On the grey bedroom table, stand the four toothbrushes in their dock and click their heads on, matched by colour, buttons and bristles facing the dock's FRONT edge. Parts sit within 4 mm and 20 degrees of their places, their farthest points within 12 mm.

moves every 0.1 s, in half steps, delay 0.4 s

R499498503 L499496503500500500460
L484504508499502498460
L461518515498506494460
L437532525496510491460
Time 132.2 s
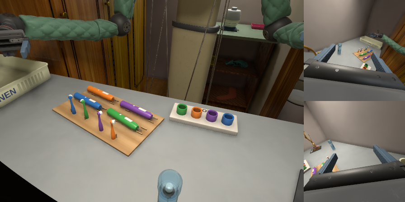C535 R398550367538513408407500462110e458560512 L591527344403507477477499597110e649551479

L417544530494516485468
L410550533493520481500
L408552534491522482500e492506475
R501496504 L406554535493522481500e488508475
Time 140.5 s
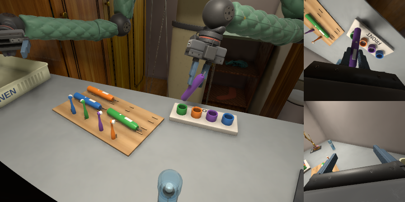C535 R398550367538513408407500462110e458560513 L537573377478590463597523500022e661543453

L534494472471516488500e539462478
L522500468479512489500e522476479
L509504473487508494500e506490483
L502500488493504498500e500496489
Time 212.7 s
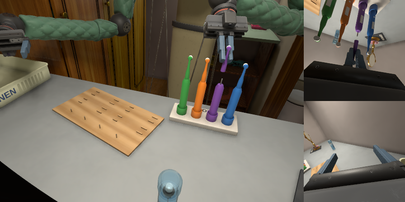C535 R398550367538513408407500462110e458560513 L553549368497564423600500496009e668538459

L499498503
hold
L496498501
hold
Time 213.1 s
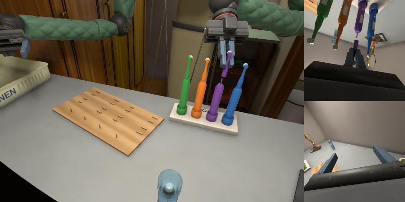C535 R398550367538513408407500462110e458560513 L553551366497564423600500496009e668538459

hold
hold
L500502504500498500500
L498506505
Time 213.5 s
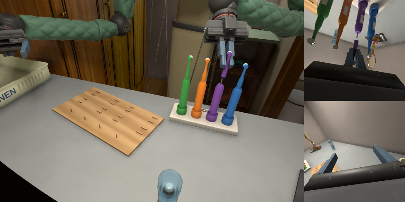C535 R398550367538513408407500462110e458560513 L553551366497564423600500496009e668539459

L498510505
L500514504
L501520502
L499522503
L498530501e499500498
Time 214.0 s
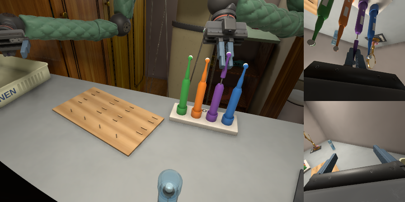C535 R398550367538513408407500462110e458560513 L553552367498564423600500497009e667539459

L499538498e499500498
L500532500e497502499
L501524502504500500500e496506500
hold
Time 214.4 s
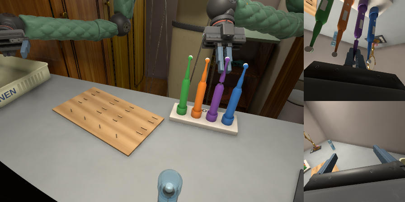C535 R398550367538513408407500462110e458560513 L553556367498564423600500497009e667539461

hold
L501512502
L501502504507500502517
L501500504
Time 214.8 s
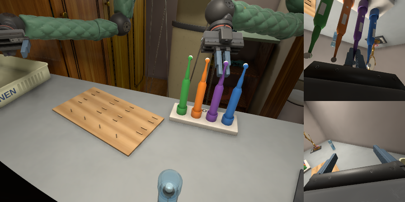C535 R398550367538513408407500462110e458559512 L552558366498562421600500497009e667539461

hold
hold
L500494511500500500500
L501486523
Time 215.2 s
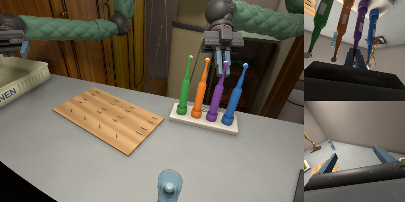C535 R398550367538513408407500462110e458559512 L552558366498563422600500497009e667539461

L501480540
L501478562e508496527
L501478579e510496537
L503482585e510494548
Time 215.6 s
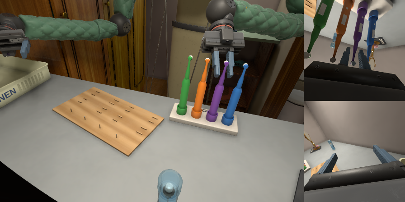C535 R398550367537513408407500462110e458560513 L553558367497564423600500497026e667539462

L502490581e506496549
L502494566
L501498547
L499498526
